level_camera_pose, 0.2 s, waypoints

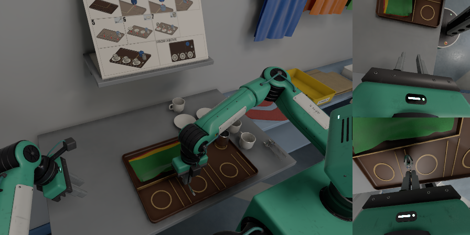R 91 712 488, 1 100 -1, 88 0 47, 4. L -229 619 381, 43 87 23, 47 1 -88, 30. Base. Camera 774, 5 65 75, 100 -8 0
R523678372501600499588500547004 L443655345543587523547501412030 B500500500

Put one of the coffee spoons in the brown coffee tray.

R517683369499600500588501547005 L443655345542588523547501412030
